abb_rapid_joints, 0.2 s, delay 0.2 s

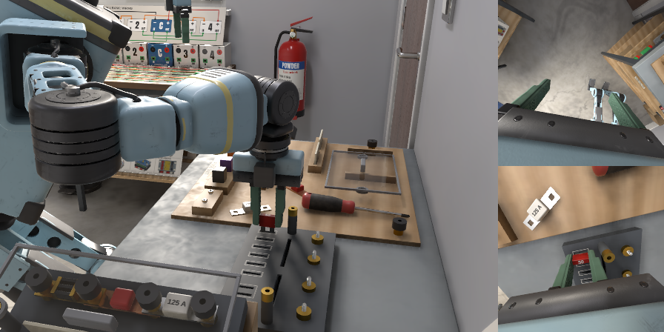R joints 115 90 -86 118 -92 88 -30, 391 -467 850, 0 -1 -100, 85 -52 0, 28. L joints 13 120 35 113 121 -90 37, 418 369 1046, 0 0 -100, 0 -100 0, 110. Torso joints 341. Base. Camera 128 -1147 1255, 29 87 -39, 95 -32 0
T_ROB_R: MoveAbsJ [115.3,89.7,-86.4,117.9,-91.7,87.9,-30.4], vmax, fine, tool0;
T_ROB_R: g_MoveTo 27.6;
T_ROB_L: MoveAbsJ [12.9,120.0,34.7,112.7,121.0,-90.3,36.7], vmax, fine, tool0;
T_ROB_L: g_MoveTo 110.0;
Set_torso [341.5];
Set_base [0.0,0.0,0.0];

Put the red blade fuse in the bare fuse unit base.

T_ROB_R: MoveAbsJ [113.5,89.9,-87.5,117.7,-93.0,85.3,-31.0], vmax, fine, tool0;
T_ROB_R: g_MoveTo 0.0;
T_ROB_L: MoveAbsJ [12.7,120.3,34.8,112.6,121.2,-90.2,36.8], vmax, fine, tool0;
